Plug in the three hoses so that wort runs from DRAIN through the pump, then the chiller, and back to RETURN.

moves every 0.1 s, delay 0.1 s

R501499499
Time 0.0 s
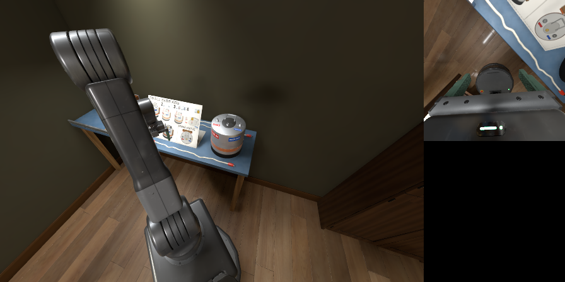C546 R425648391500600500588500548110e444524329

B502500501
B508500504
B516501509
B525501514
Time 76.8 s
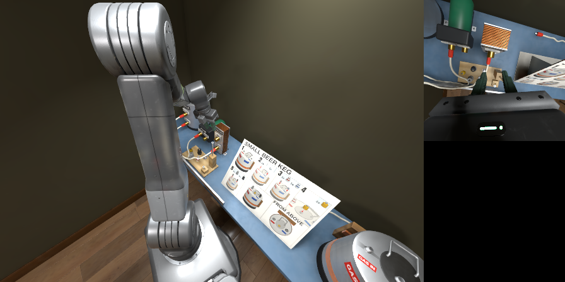C546 R501627398523596513586486450034e472515319

R531498505501482503500
R531499504500482503500
R531500503500482503500
R532502503500481503500
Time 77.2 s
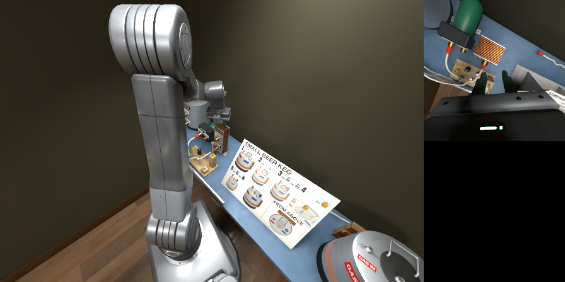C546 R514627401513597519596492474034e479515320

R533502502500481502500
R533503501500481502500
R533505500500482502500
R534507498499482501500
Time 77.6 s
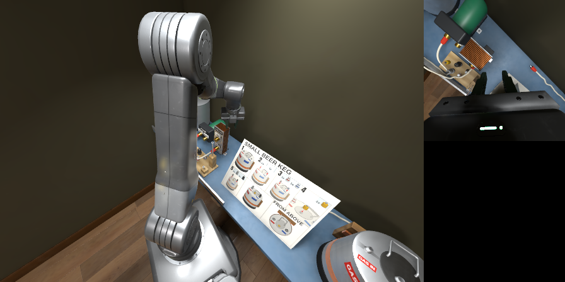C546 R528628402503598521600496502034e487518324

R536508496499481501500
R537512493500481501500
R538516490500482500500
R537520486500483499500
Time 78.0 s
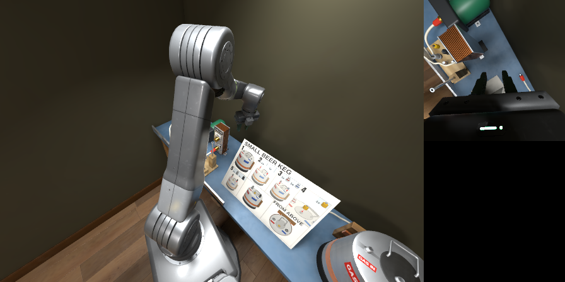C546 R543632401495598520596499529034e497522329

R537524482500484499500
R535529478500486499500
R534532476501487499500
R531534476501489498500
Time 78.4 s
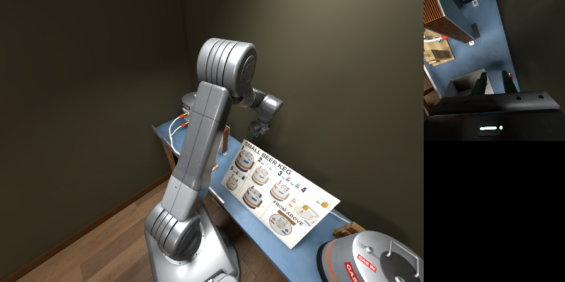C546 R559643394491598519586498550034e509529333

R530535477502491497500
R527538480502492497500
R524539483502493496500
R520538488503495496500
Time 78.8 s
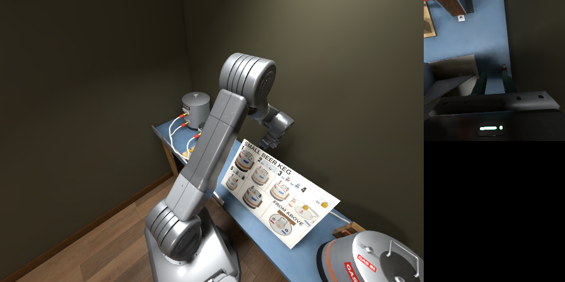C546 R573658385491598520578495562034e522537335

R515535491503496496500
R511528494502498497500
R506520497501499498500
R502511499
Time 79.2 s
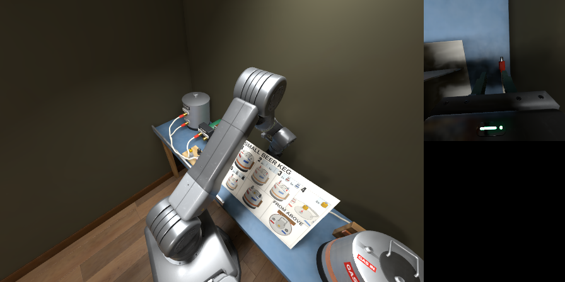C546 R580673381494597523573489567034e530545338

R500505499
hold
R499500499
hold
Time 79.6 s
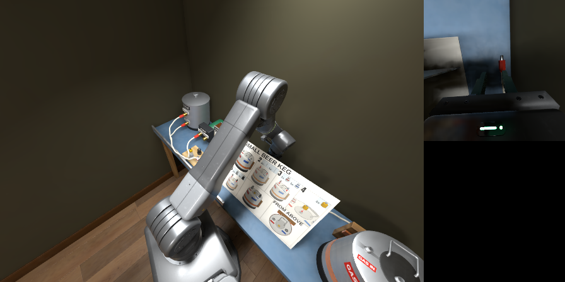C546 R581677381495597523573488567034e532547339

hold
R501503503502500498500
R503506506503500497500
R505510509505501495500
R506513511506501494500
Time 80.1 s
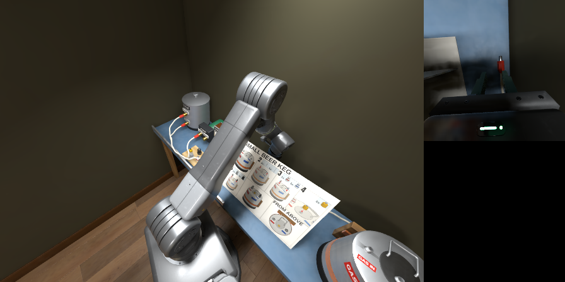C546 R581678382497597525573485567034e532548340

R506514510506501494500
R505514509505501495500
R503513505
R501513502501500498500
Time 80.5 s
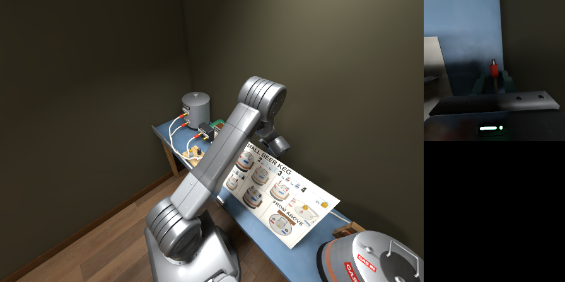C546 R584684386505594533572474564034e534552342

R500511501
R499508500500500500500
R496504496497499504500
R492502493494498507500
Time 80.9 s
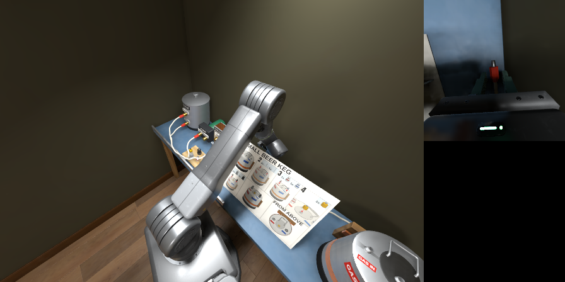C546 R584689387507594534572472564034e536555344

R490502491492497508500
R489502491492497508500
R490501491494497506500
R492500493496498504500
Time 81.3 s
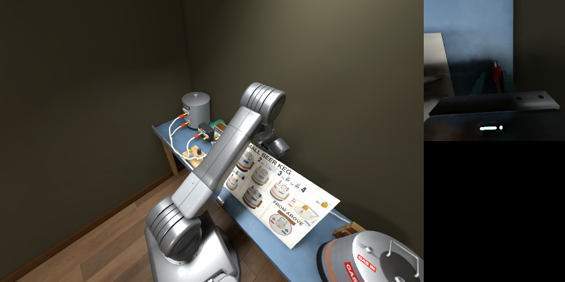C546 R581691384495597524572487568034e537557345

R496500496498499502500
R498500498499499501500
hold
R499499500500500500466
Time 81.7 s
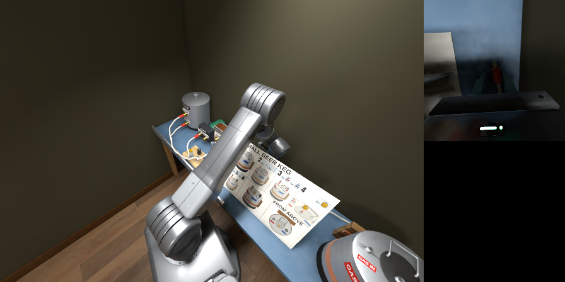C546 R579691382490598520571493571034e537557345

hold
hold
hold
hold
